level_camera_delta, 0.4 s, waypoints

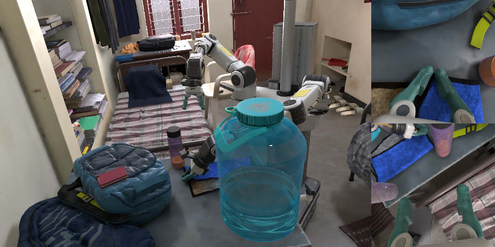R -19 512 1163, -12 85 -51, -97 0 24, 72. L -76 699 901, -68 73 2, 2 -2 100, 2. Camera 717, -5 45 89, 99 11 0

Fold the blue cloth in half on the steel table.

R500500500 L500500503500500500498
